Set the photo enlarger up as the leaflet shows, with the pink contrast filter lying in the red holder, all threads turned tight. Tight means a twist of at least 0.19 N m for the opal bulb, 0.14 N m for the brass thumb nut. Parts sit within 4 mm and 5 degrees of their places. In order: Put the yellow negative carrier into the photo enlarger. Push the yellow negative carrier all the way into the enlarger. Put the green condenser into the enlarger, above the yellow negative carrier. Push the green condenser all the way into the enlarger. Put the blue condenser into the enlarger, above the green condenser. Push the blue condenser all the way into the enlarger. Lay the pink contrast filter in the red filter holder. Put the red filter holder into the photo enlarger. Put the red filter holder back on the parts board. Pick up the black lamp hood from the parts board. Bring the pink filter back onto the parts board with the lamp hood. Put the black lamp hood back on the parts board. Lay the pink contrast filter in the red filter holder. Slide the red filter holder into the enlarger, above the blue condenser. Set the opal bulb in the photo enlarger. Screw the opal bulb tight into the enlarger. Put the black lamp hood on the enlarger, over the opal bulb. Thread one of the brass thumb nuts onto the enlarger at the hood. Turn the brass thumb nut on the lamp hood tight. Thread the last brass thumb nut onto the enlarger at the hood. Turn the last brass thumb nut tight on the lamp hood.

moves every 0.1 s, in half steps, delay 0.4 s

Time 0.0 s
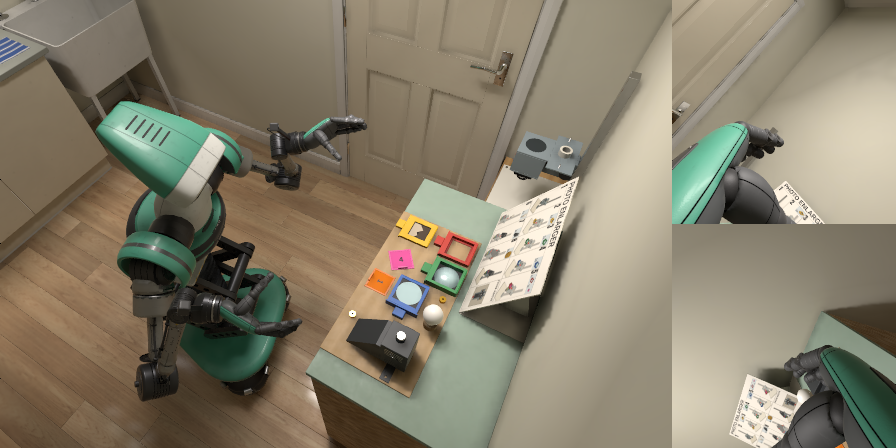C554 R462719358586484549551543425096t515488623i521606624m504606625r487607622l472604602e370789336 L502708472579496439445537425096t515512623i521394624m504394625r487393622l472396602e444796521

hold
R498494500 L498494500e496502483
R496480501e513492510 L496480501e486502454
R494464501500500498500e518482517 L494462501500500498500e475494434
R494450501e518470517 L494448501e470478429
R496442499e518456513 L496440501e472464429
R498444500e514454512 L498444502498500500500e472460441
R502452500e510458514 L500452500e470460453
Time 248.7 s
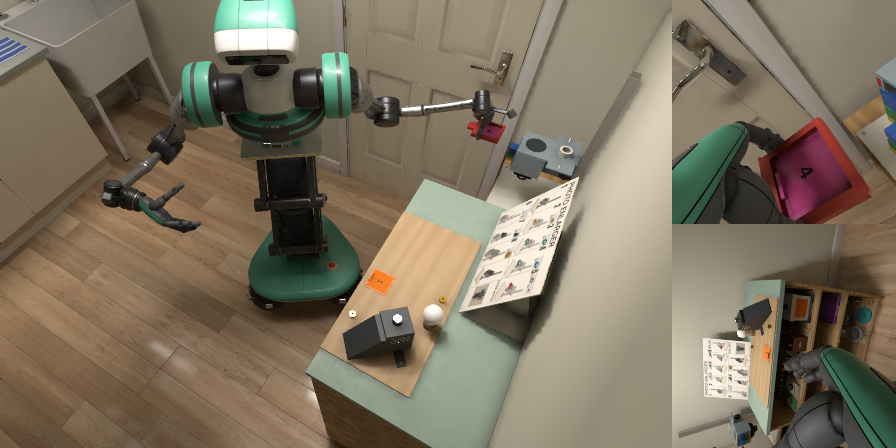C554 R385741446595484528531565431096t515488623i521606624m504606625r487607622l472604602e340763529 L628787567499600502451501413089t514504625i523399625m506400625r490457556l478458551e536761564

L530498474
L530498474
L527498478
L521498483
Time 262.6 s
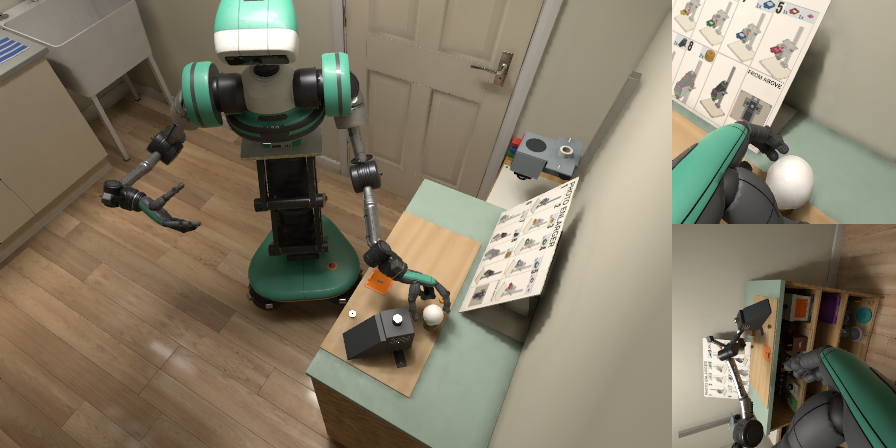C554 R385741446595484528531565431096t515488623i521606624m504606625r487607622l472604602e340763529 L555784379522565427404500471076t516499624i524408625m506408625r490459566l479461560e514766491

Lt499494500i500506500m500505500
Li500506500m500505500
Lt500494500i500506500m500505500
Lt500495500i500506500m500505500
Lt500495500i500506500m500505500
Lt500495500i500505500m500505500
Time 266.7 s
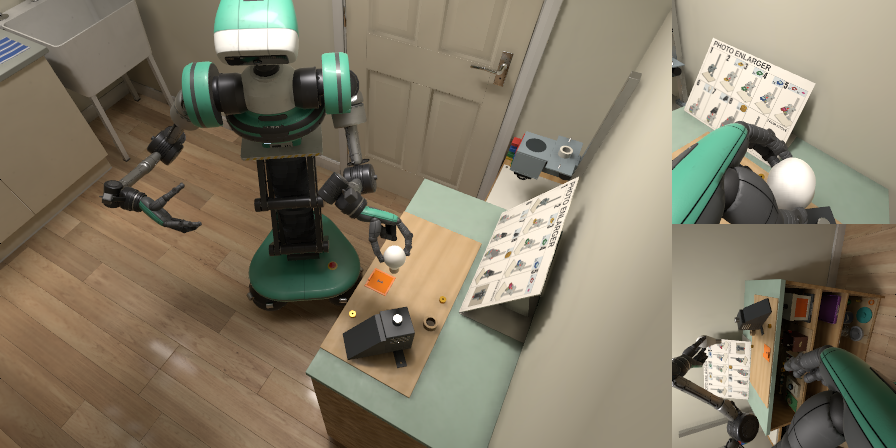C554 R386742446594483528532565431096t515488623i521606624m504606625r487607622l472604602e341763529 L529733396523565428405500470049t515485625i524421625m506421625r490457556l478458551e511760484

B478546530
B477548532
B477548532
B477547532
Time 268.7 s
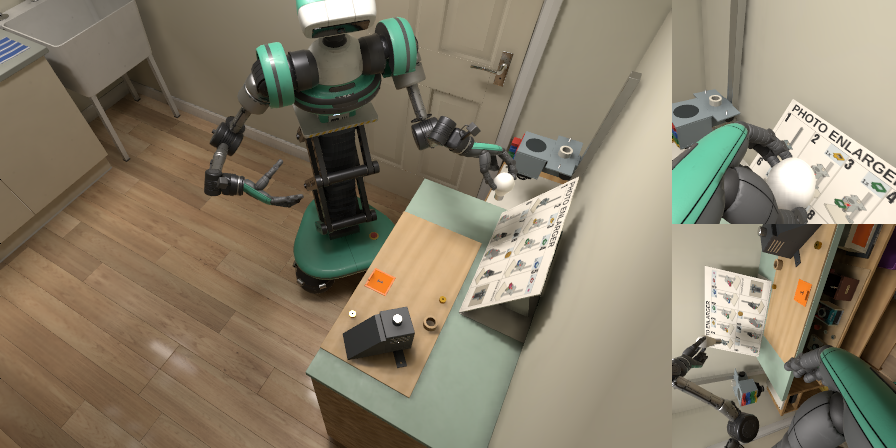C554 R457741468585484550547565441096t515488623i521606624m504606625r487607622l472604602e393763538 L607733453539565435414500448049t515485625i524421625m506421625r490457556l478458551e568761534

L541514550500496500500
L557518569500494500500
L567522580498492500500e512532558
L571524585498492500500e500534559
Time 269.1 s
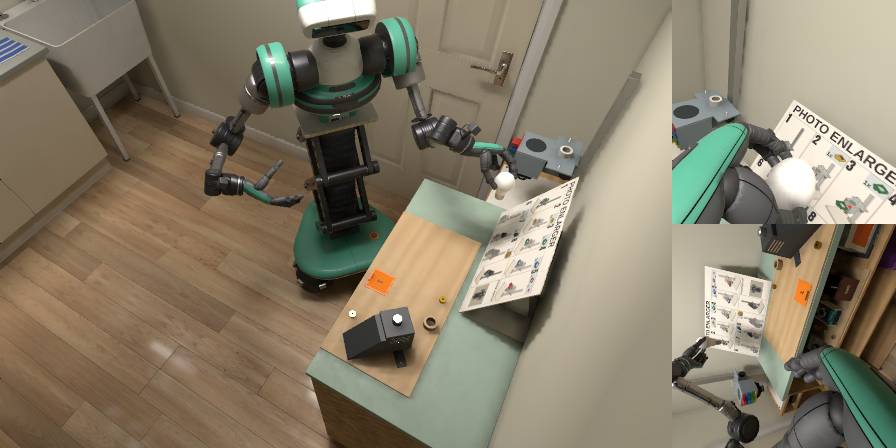C554 R457741468585484550547565441096t515488623i521606624m504606625r487607622l472604602e393763538 L609733456540565435415500448049t515485625i524421625m506421625r490457556l478458551e569762536

L571526585500492500500
L571524585500490500500
L571524585500490500500
L570526587500492500500
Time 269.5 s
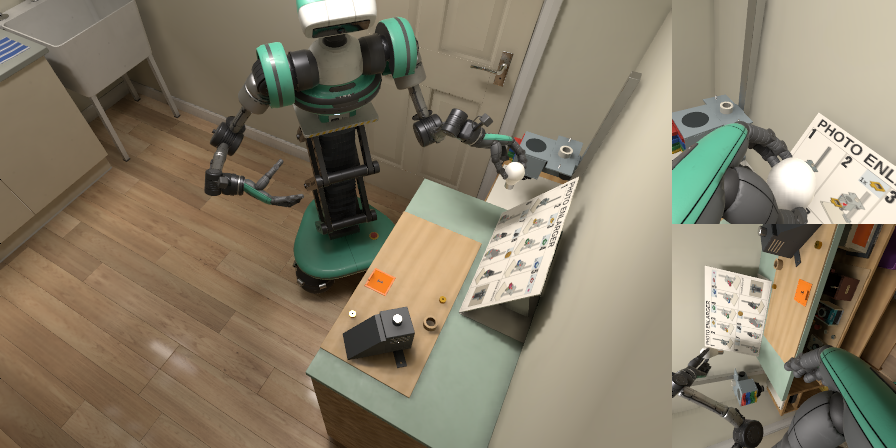C554 R457741468585484550547565441096t515488623i521606624m504606625r487607622l472604602e393763538 L620737469542564436417499445049t515485625i524421625m506421625r490457556l478458551e572766544

L570524587500492500500e508514568
L570524587500492500500e507510566
L571524585498492500500e502508559
L571526585498490498500e498508554
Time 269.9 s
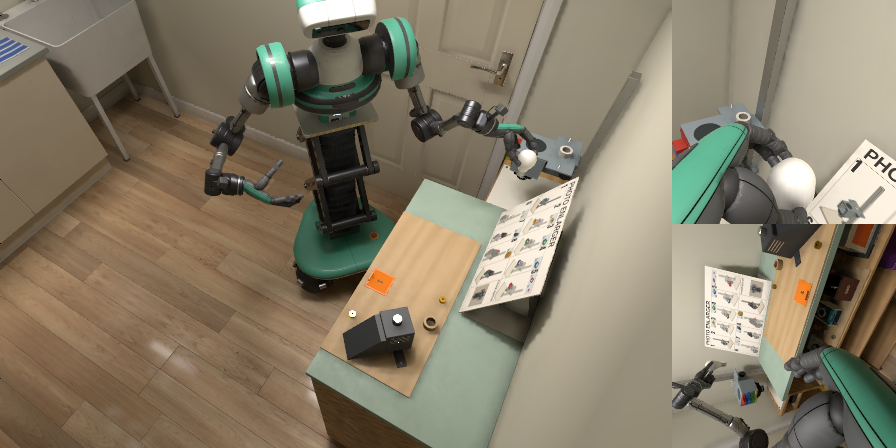C554 R457741468585484550547565441096t515488623i521606624m504606625r487607622l472604602e393763538 L637743488546564438420499440049t515485625i524421625m506421625r490457556l478458551e573773560

L571524585500490498500e499506550
L571524585500492500500e500502544
L569524583500492500500e499500538
L564522576500492500500e499500534
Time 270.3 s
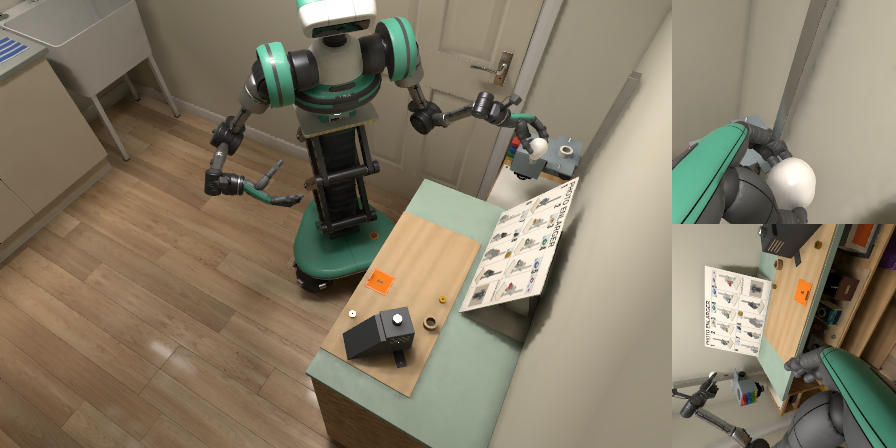C554 R457741468585484550547565441096t515488623i521606624m504606625r487607622l472604602e393763538 L652749506549563440424498435049t515485625i524421625m506421625r490457556l478458551e574775572

L548516557500494500500
L531510539500496500500
L514504518
hold
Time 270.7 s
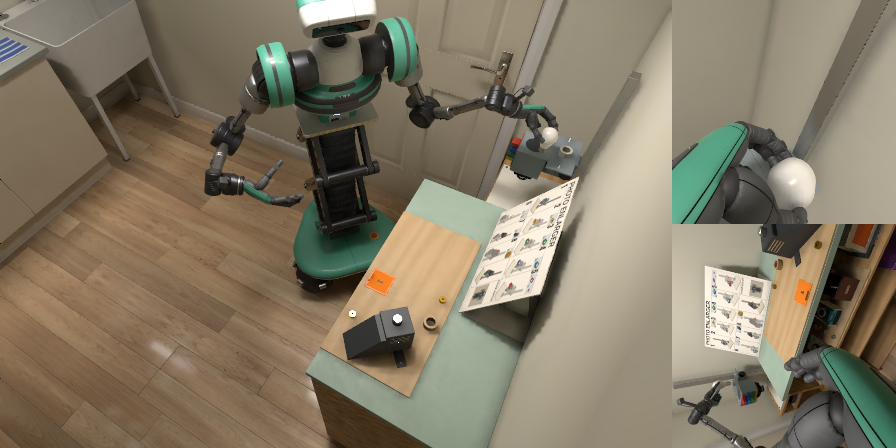C554 R457741468585484550547565441096t515488623i521606624m504606625r487607622l472604602e393763538 L664753521552564443427498432049t515485625i524421625m506421625r490457556l478458551e573775579

L500500500
hold
L502500500
L512500500500498500500
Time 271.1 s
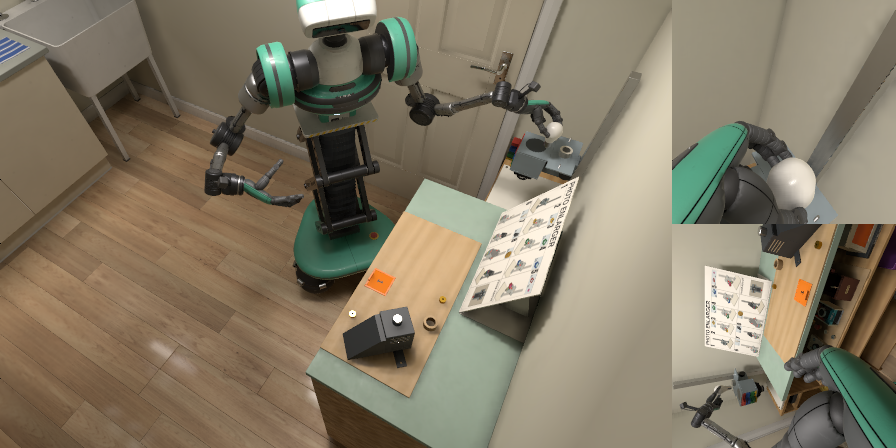C554 R457741468585484550547565441096t515488623i521606624m504606625r487607622l472604602e393763538 L670755528553563444428498430049t515485625i524421625m506421625r490457556l478458551e574775583

L526502500
L542504500498498500500
L554506502e529486494
L560506503
L558506502498498500500
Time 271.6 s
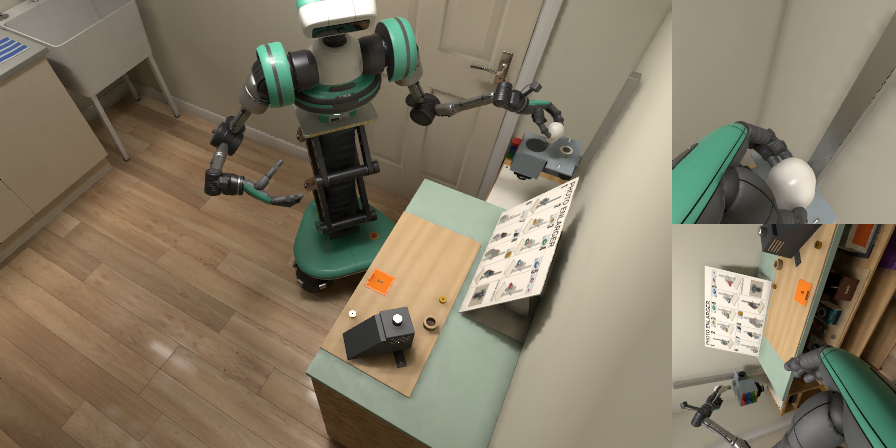C554 R457741468585484550547565441096t515488623i521606624m504606625r487607622l472604602e393763538 L672755528553564444429498430049t515485625i524421625m506421625r490457556l478458551e574775582

L546510501
L532514501
L518512501
L510510501
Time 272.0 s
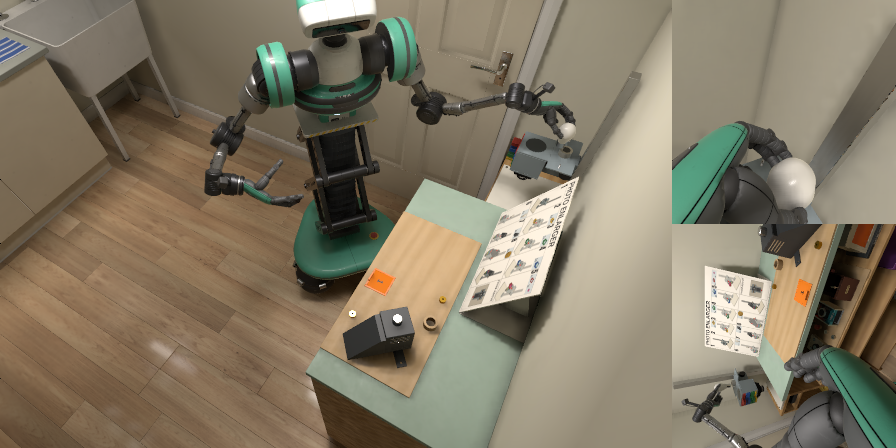C554 R457741468585484550547565441096t515488623i521606624m504606625r487607622l472604602e393763538 L684757528554563444429497429049t515485625i524421625m506421625r490457556l478458551e581771580

hold
hold
hold
L500502500
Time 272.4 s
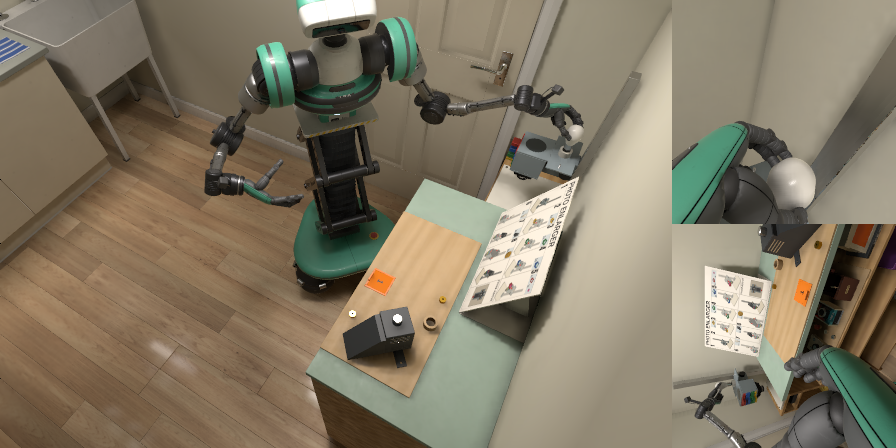C554 R457741468585484550547565441096t515488623i521606624m504606625r487607622l472604602e393763538 L689760528554563444430497429049t515485625i524421625m506421625r490457556l478458551e583770579

L500504500
L500508500
L498512500
L498514500
L500516500t500482497i498509499m500508499
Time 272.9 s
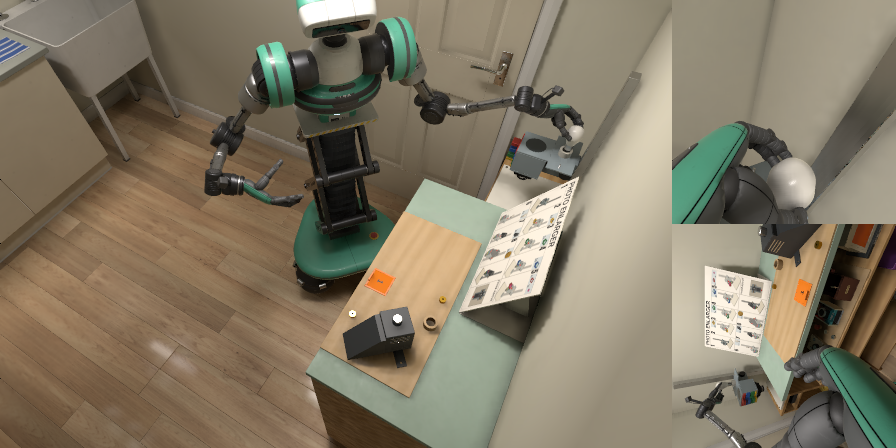C554 R457741468585484550547565441096t515488623i521606624m504606625r487607622l472604602e393763538 L690760528554563444430497429049t515485625i524421625m506421625r490457556l478458551e583770579

L502512500
L502508500
hold
hold
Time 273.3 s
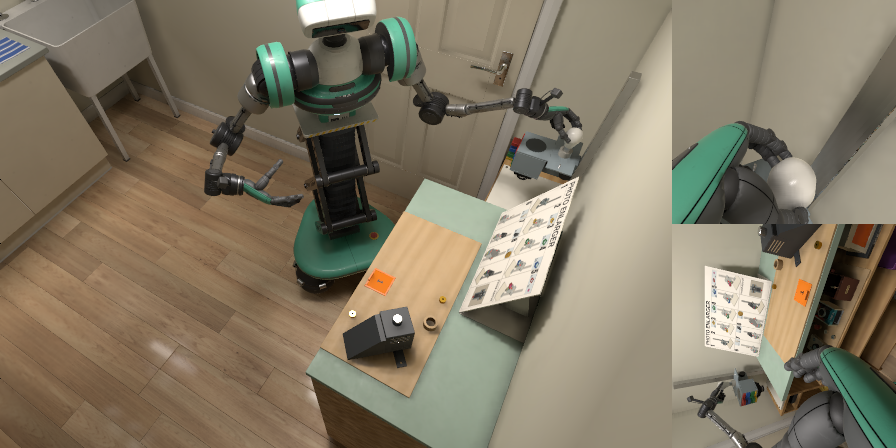C554 R457741468585484550547565441096t515488623i521606624m504606625r487607622l472604602e393763538 L689763528554563444430497429049t516485625i524421625m506421625r490457556l478458551e581771579

hold
L502504500500506500500t499482496i499508499
L504504503500516500500e505496525
L506504503500526500500
L508504503500534500500
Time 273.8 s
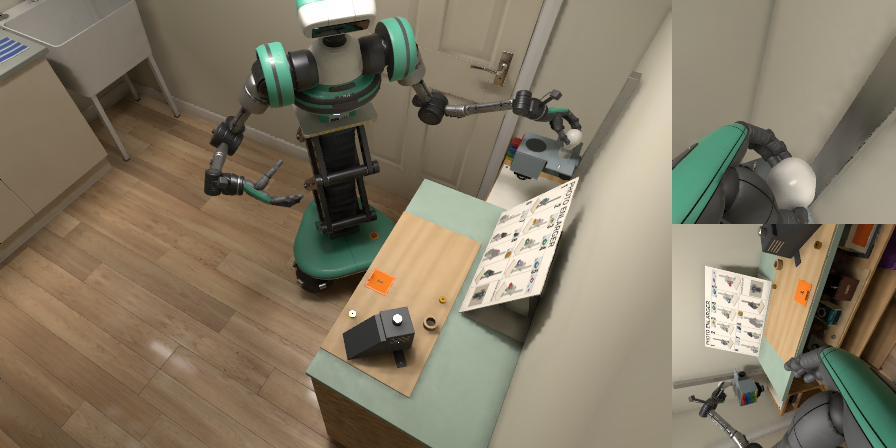C554 R457741468585484550547565441096t515488623i521606624m504606625r487607622l472604602e393763538 L689764528554562444430497429049t516485625i523421625m506422625r490457556l478458551e581771579

L508504503500538502500
L508504501500540502500t498482497
L508504501500540500500
L510504501500540500500
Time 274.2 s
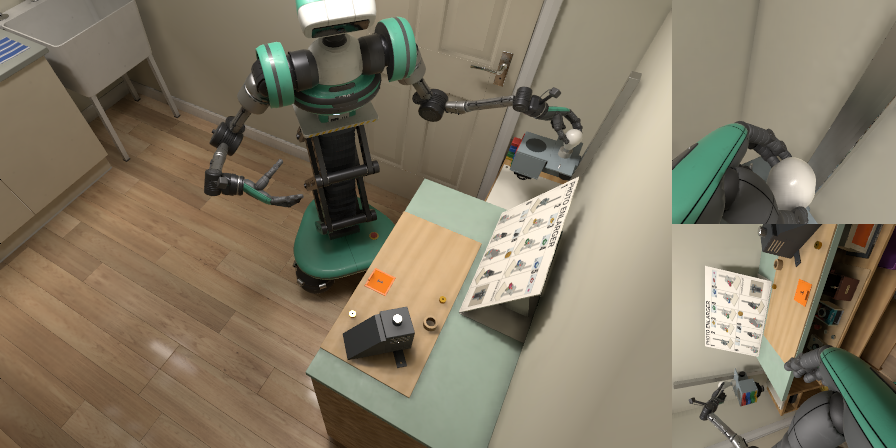C554 R457741468585484550547565441096t515488623i521606624m504606625r487607622l472604602e393763538 L690764528545562436419497441049t516485624i524421625m506422625r490457556l478458551e582770585

L510504499502540500500
L510504499502540500500
L510504499500540500500
L510504497500540500500
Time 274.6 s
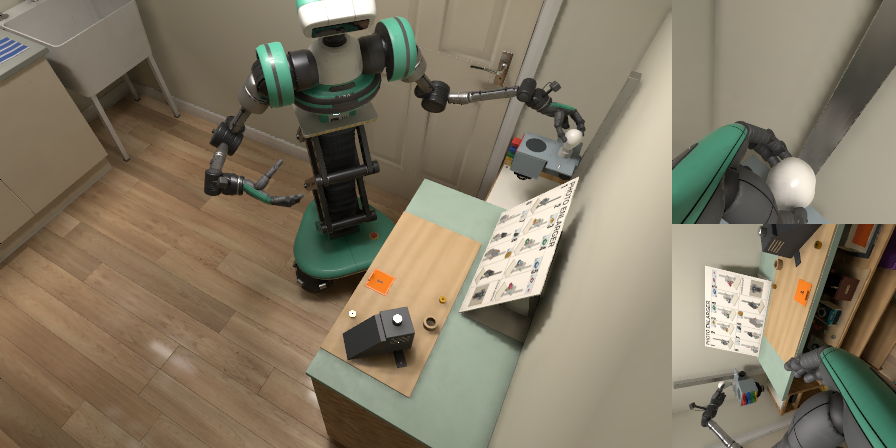C554 R457741468585484550547565441096t515488623i521606624m504606625r487607622l472604602e393763538 L690764529525562426406496465049t515485624i524421625m506422625r490457556l478458551e586766593

L510504497500538500500
L509504495500538500500
L509504495500532500500
L507504495500524500500e522478499
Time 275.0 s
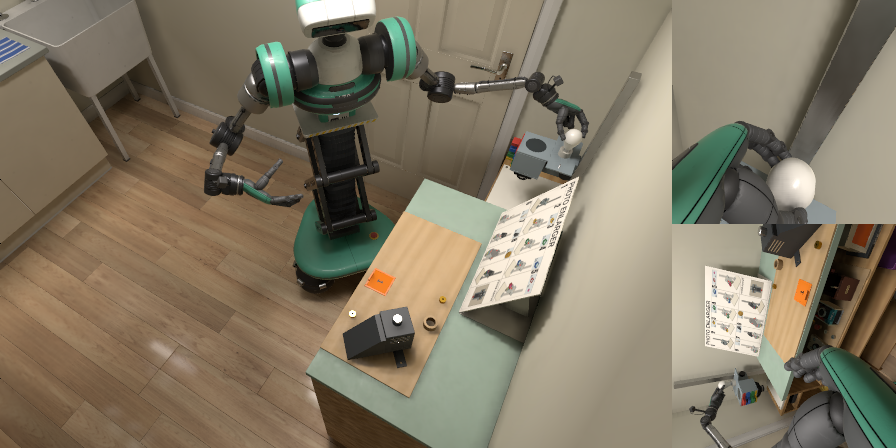C554 R456741468585484550547565441096t515488623i521606624m504606625r487607622l472604602e393763538 L691764529504563422400496493049t515486624i523422625m506422625r490457556l478458551e591760599

L505504497500512498500
hold
hold
L503504496t498481497i500506499
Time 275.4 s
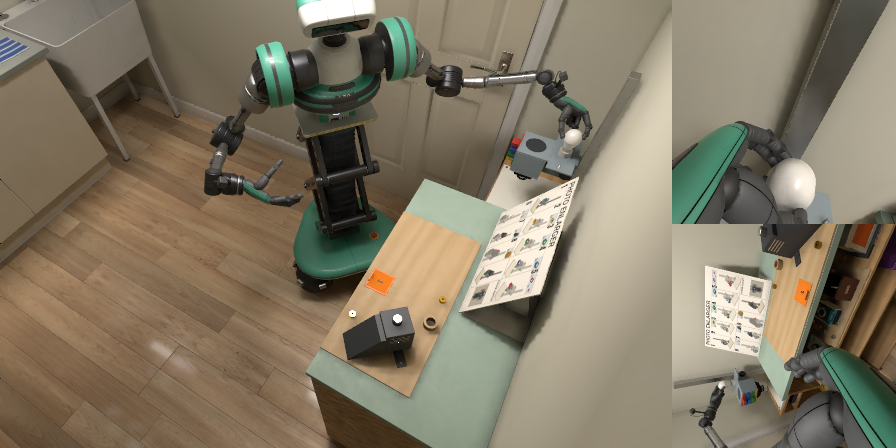C554 R457741468585484550547565441096t515488623i521606624m504606625r487607622l472604602e393763538 L691764528486562423401496515049t515486624i523422625m506422625r490457556l478458551e597755598

Lt498486498i500505499m501505499
L501502494508500497500t499495500i500502500m500502500
L501500494517500494500t500501500i500499500m500499500
L499500492527498492500t500501500i499498500
L495498491534496489500t500501500i499498500m500498500
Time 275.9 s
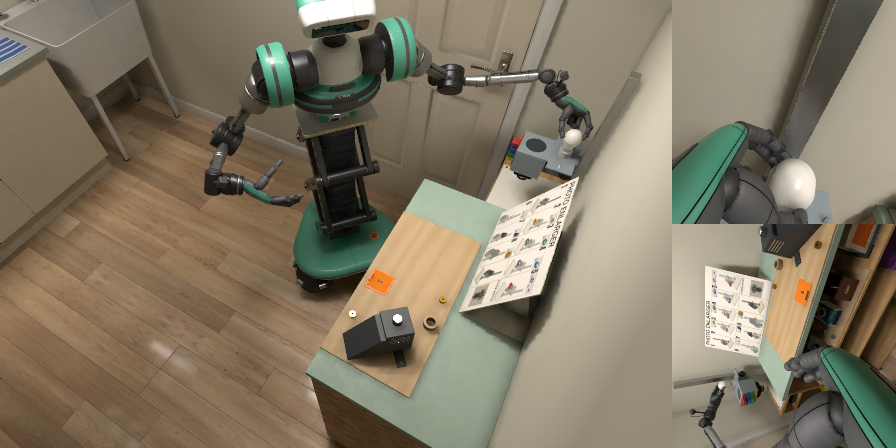C554 R456741468585484550547565441096t515488623i521606624m504606625r487607622l472604602e393764538 L691764528485562423401497516049t515486624i524422625m506422625r490457556l478458551e598754599

L493494491538496487500t500501500i500497500m500497500
L495492493538496487500t500505500i500495500m500493500r500501501l500501501
L495494493538496489500t500506500i500492500m500491500r500501502l501503503
L495494493538496489500i500494500m500493500r500502506l501503505
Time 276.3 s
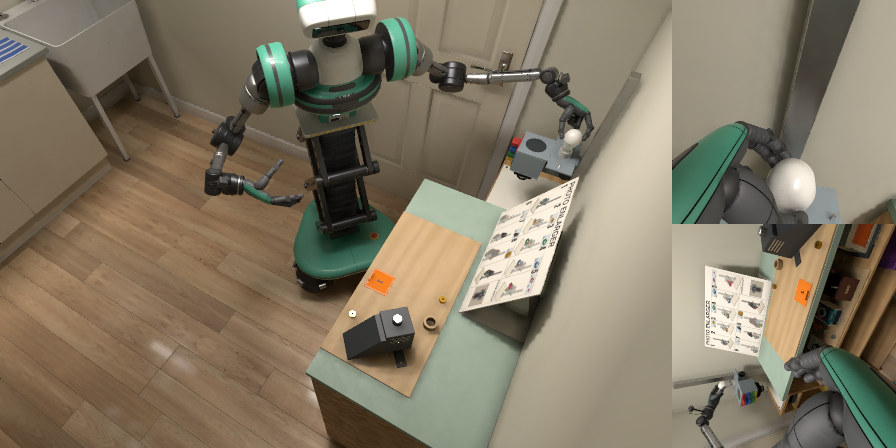C554 R457741468585484550547565441096t515488623i521606624m504606625r487607622l472604602e393764538 L691764528490575435401499514053t515489624i523420625m506421625r490457556l478458551e599752601

L495496493538498487500r500501504l501502506
L495496493538498487500r500502506
L493496493540496490500r500501505l500500503
L495496493538496489500
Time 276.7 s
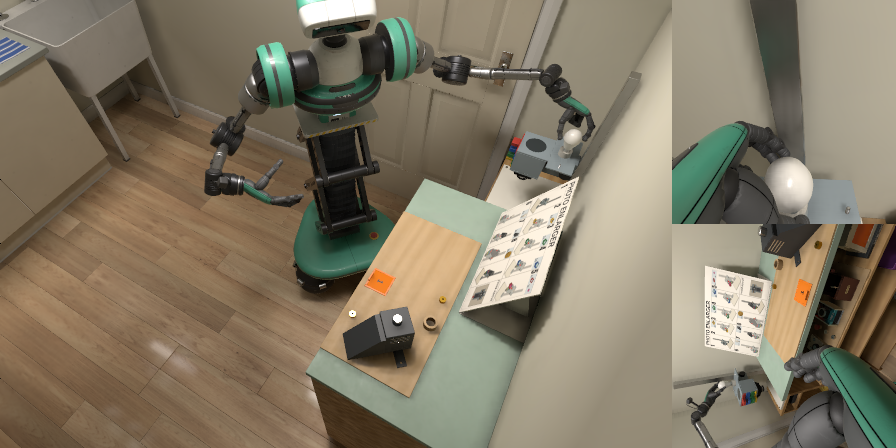C554 R457741468585484550547565441096t515488623i521606624m504606625r487607622l472604602e393764538 L690764528497589454401503512064t515493624i523414625m506414626r490458557l478460552e602747602

L497498493532496490500l500500502
L497500495521494493500r500500501
L498500498510478499500r500500501e516470488
L498500500500458502500
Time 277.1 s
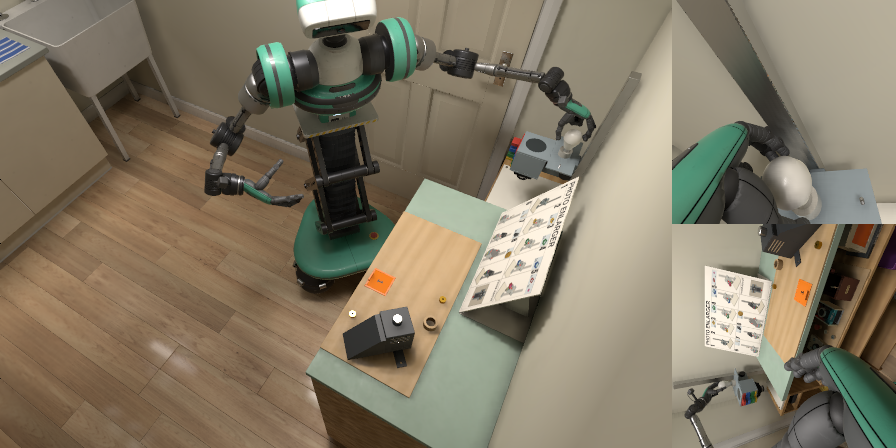C554 R457741468585484550547565441096t515488623i521606624m504606625r487607622l472604602e393764538 L690763527507598483401509511068t515495624i523412625m506412625r490460565l478461558e608738601

L500498498493438505500
L500502498491426505500
L502498502491424505500
L503498507493428505500
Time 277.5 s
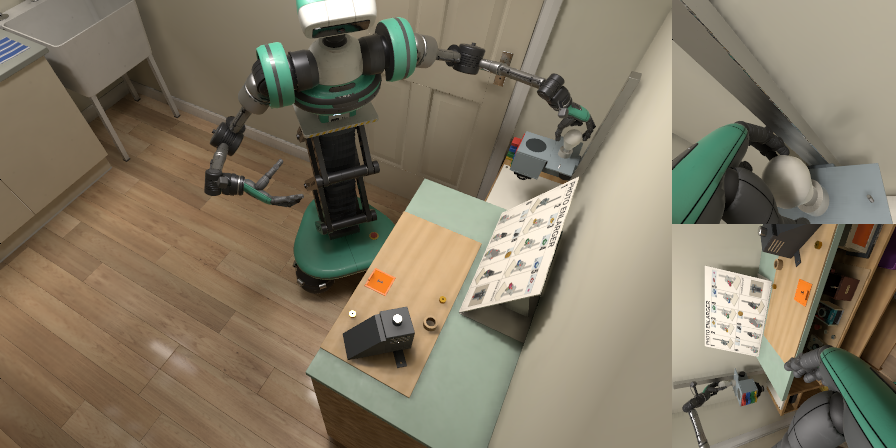C554 R457741468585484550547565441096t515488623i521606624m504606625r487607622l472604602e393763538 L689763527511599494401511497068t515495624i523412625m506412625r490460566l478461559e611732599

L501500504493434505500
L500500498493440503500
L499500496495452503500
L498498498498474502500
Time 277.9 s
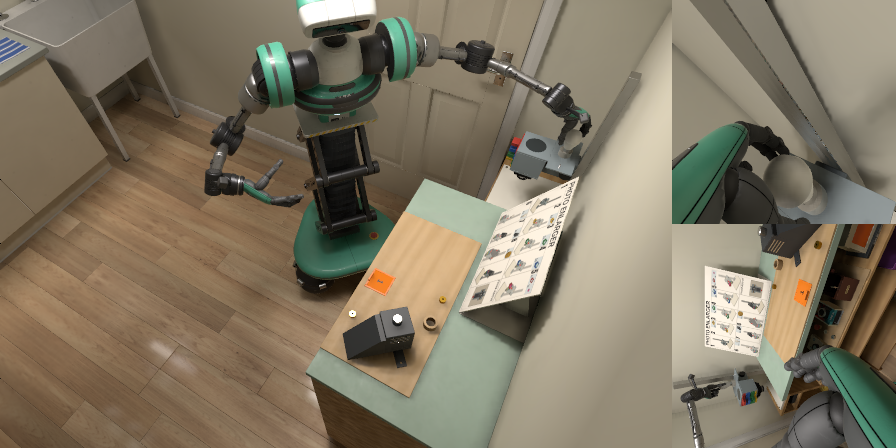C554 R457741468585484550547565441096t515488623i521606624m504606625r487607622l472604602e393763538 L690763527511599494415506447068t515495624i523412625m506412625r490460566l478461559e615726588

hold
hold
L500500500500500500500
hold
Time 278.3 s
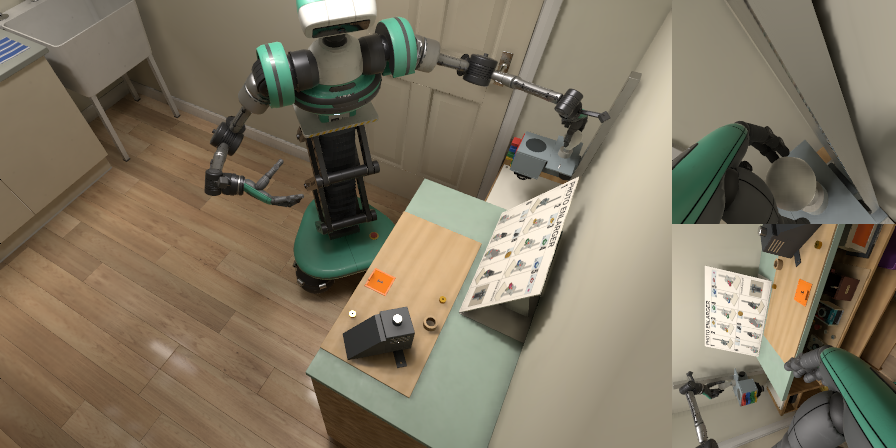C554 R457741468585484550547565441096t515488623i521606624m504606625r487607622l472604602e393763538 L689763527510599494437502422068t515495624i523412625m506412625r490460566l478461559e615730576

Lt500494500i500505500m500504500
Lt500493500i500506500m500505500
Lm500505500
Lt500495500i500505500m500505500
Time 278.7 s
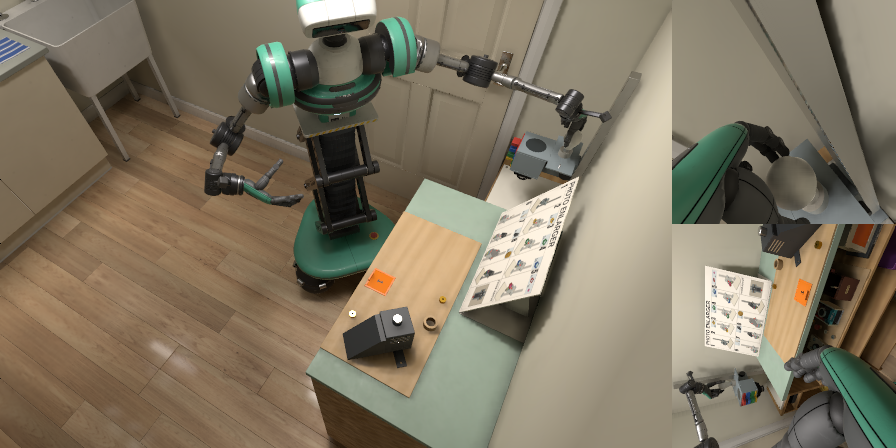C554 R457741468585484550547565441096t515488623i521606624m504606625r487607622l472604602e393763538 L689763527511599494437502422068t515495624i523412625m506412625r490460566l478461559e615730576

Lt500495500i500505500m500505500
Li501500500m500505500
Lt500496500i500499500m500505500
Lt500501500m500502500
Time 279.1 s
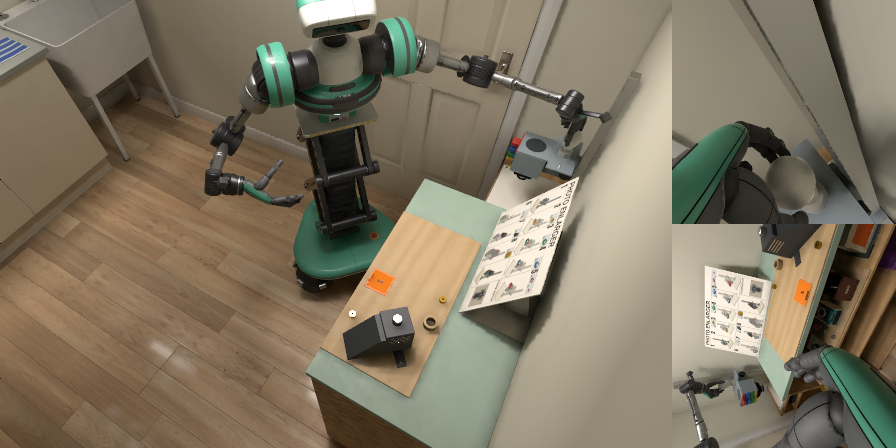C554 R457741468585484550547565441096t515488623i521606624m504606625r487607622l472604602e393763538 L689763527511599494437502422056t515488624i523418625m506417626r490460566l478461559e615730575

Lt500495500i500504500m500503499
Lt501489499i500507500m500506498r500500497l501499498
Lt501482497i499510499m500509497
Lr500500497l501499497
L500498500500506500500t501483497i499510499m500509498r500500497l501500498
L500498500502528498500r500500497l500500498
L500498500505548497500l500500498e507472566
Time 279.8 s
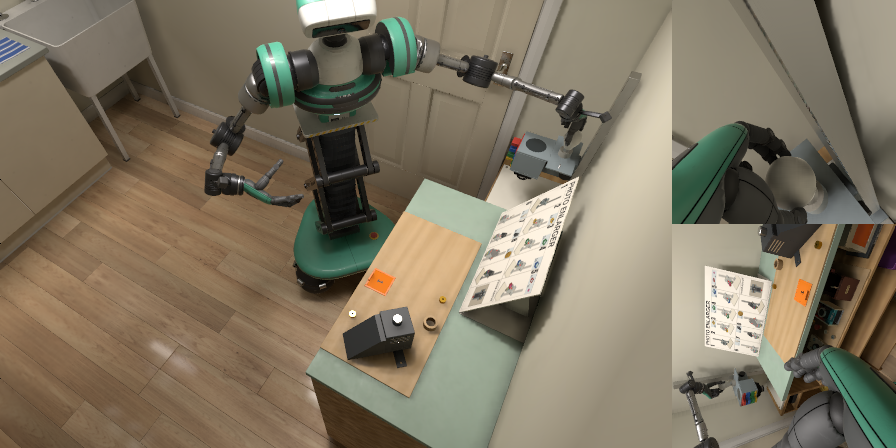C554 R457741468585484550547565441096t515488623i521606624m504606625r487607622l472604602e393763538 L689763527511599494437502422049t515484624i524419625m506421625r490460565l479461558e615730576

L500498502507556497500r500500497l500500498
L498498500507556497500e502458569
L497498493507558497500r500499497l500499498e492492555
L495498491507566495500e481530550
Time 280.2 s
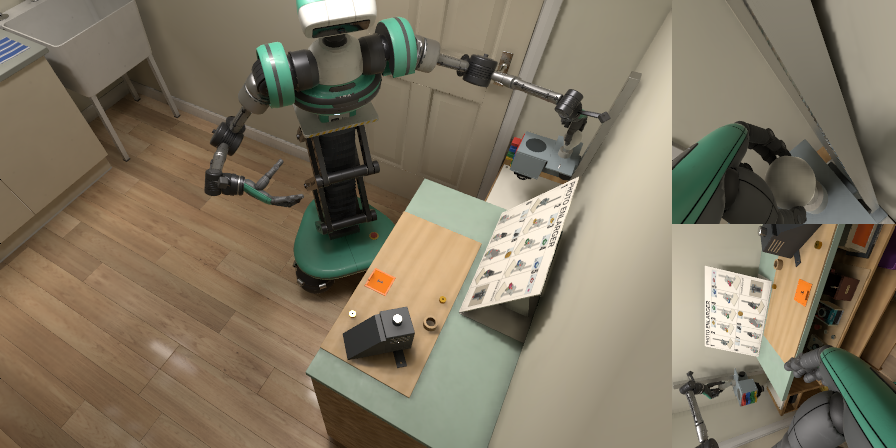C554 R457741468585484550547565441096t515488623i521606624m504606625r487607622l472604602e393763538 L690763527511599494428503430048t515483624i523419625m506422625r490460561l479460556e615728582

L497498495507580493500
L496496497509592491500t503487498i499512498m501513497r500499498l500499498
L496496497511598492500
L497496495511600492500
